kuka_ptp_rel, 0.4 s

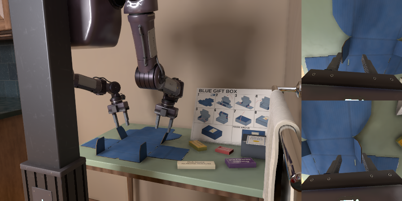R joints 14 -2 3 63 -39 -74 36, 498 -129 864, 1 23 -97, -1 -97 -23, 57. L joints 16 -2 0 61 -38 -73 37, 502 114 864, 0 -22 -98, -1 -98 22, 56. Torso joints 946. Base. Camera -649 -576 1226, 90 40 -17, 40 -92 -3

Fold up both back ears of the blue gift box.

R: PTP_REL {A1 3.24, A2 -4.07, A3 8.65, A4 -9.29, A5 -4.02, A6 5.93, A7 -4.06}
R: GRIP(42.6)
L: PTP_REL {A1 3.42, A2 -3.74, A3 8.25, A4 -10.03, A5 -4.05, A6 6.61, A7 -3.66}
L: GRIP(40.4)
SET_base({forward -0.3, left 0.0, turn_left 0.00})
